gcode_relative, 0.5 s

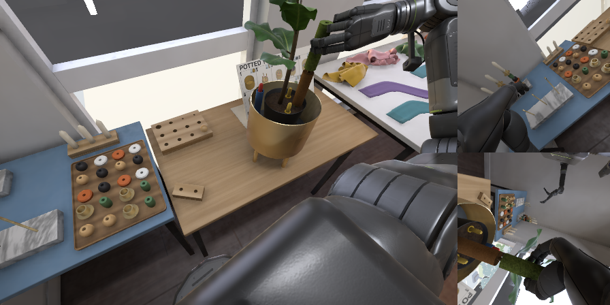R 335 -528 468, 90 11 -42, -11 99 3, 26, tips 15 26 124, 24 66 125, 7 66 125, -10 43 56, -22 42 51. L 371 402 340, 0 0 -100, -97 26 0, 96, tips 15 31 112, 21 -124 112, 4 -125 113, -13 -125 110, -29 -121 89. Base. Head -36 52. Camera 61 -45 680, 48 -36 -80, -59 -81 1

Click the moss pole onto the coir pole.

T1 G91 G1 X1.1 Y0.0 Z-5.3 A0.0 B0.0 C0.0 S10.6
T1 M100 (thumb) 0.8 8.4 -3.9
T1 M100 (index) -1.0 -4.0 -1.5
T1 M100 (middle) -0.5 -4.8 -2.1
